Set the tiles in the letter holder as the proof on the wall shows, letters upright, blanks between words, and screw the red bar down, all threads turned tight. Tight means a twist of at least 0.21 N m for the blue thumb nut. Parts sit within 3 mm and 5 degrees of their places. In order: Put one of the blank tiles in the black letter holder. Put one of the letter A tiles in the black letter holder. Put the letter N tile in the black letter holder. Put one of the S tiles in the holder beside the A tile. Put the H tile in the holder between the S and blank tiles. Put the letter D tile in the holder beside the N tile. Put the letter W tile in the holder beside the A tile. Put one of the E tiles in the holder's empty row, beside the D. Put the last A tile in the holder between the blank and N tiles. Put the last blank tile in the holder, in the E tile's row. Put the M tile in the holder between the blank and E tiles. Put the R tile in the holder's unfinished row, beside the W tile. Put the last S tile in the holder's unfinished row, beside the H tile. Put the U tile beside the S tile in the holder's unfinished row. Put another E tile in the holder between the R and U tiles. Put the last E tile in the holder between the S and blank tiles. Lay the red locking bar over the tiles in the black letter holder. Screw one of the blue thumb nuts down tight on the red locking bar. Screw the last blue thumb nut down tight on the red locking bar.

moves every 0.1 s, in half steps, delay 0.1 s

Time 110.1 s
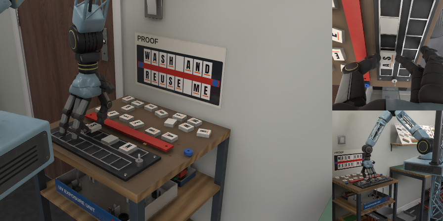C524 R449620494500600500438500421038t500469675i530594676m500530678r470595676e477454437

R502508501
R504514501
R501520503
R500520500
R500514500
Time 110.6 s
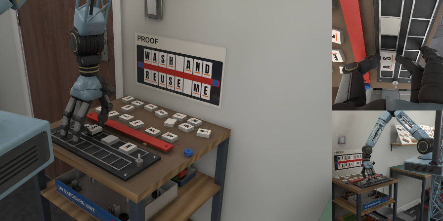C524 R449624495500600499438500421038t500469675i530594676m500530678r470595676e477457440

R500508500
R500504500
hold
hold
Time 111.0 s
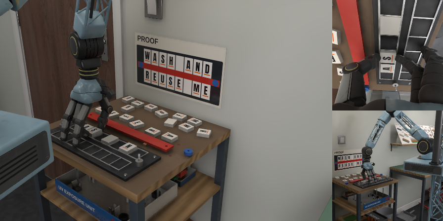C524 R449625495500600500438500421038t500469675i530594676m500530678r470595676e477457440

Rt500507498m500490497
R500500500t500501500m500500501
Rt500499500m500501500
hold
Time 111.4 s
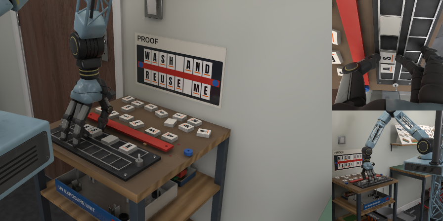C524 R449625495500600499438499421040t500469676i530594676m500531678r470595676e477457440

R500498500t500499500m500500499
R500496500t500499500
R500482500t500496500m500503500
R503470499t500495500m500504500
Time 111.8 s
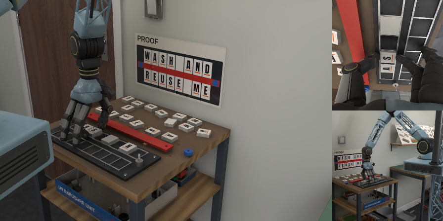C524 R449624495500600500438500421043t500467676i530594676m500533678r470595676e477456439

R513462490i500511494m500502500r500511494
R529462477i500517491m500501500r500517491
R555470455i500522487r500520488
R579480437i500517489r500516489
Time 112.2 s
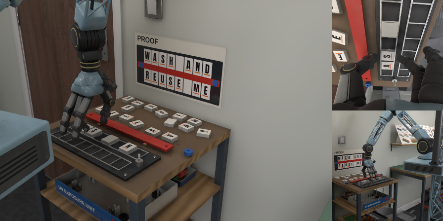C524 R453616491500600500438500421050t500462676i530607669m500536678r470608670e480450430

R594492428i500512491r500512490
R594500426i500507494r500508493
R585510433500498500500r500505496
R570516444i500503498r500503498
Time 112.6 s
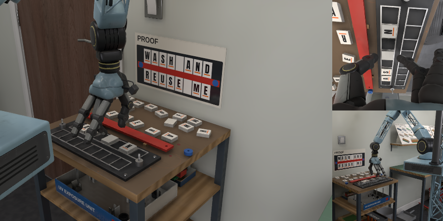C524 R472615476500600500439500421050t500462676i530623659m500536678r470622659e489446417

R544518466r500501499
R519516484
R504510495r500501499
Rr500504496
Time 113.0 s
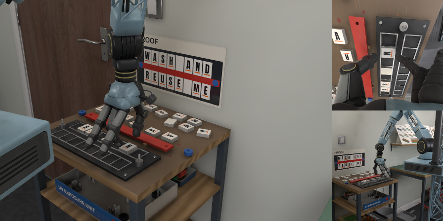C524 R480619470500600500439500421050t500462676i530625657m500536678r470621660e492448415

hold
hold
R500504500
R500512500500502500500
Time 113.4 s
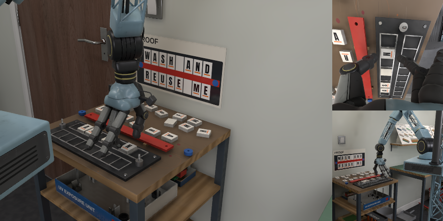C524 R480619470500600500439500421050t500462676i530625657m500536678r470622659e492448415

R500522500
R499526502
R499522502
R502512501
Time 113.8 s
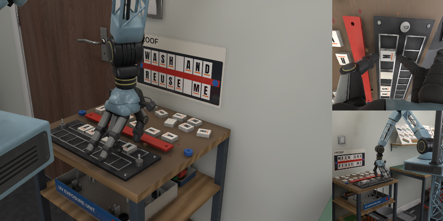C524 R480624470500600500438500421050t500462676i530625657m500536678r470622659e492451419

R500504500
R500502500
hold
hold
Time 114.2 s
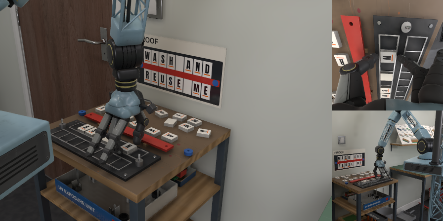C524 R480625470500600500439500421050t500462676i530625657m500536678r470622659e492451420

hold
R498498499t500503500m500497500r500503497
Rt500505500m500496500
R500498500m500496500
Rt500505500m500496500r500503497
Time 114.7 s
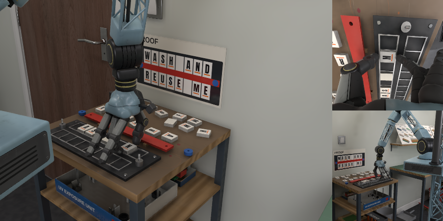C524 R480624470500600500438500421043t500466676i530625657m500532678r470621660e492451420

Rt500501500m500500501
R500496500t500504499i500498501m500494499r500503498
R500482500t500509498i500495504m500485496r500499500
R500468500t500514496i500493506m500478493r500495504
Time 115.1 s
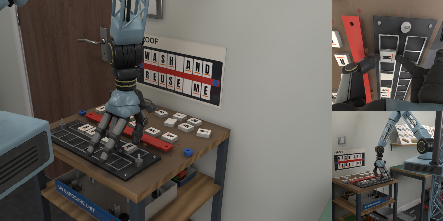C524 R480623470500600500438500421033t500470675i530622659m500526677r470621660e492450418

R501472498t500511497i500492506m500485495r500492506
R499486497t500495502i500504496m500510504r500505496
R500498500i500507494
hold
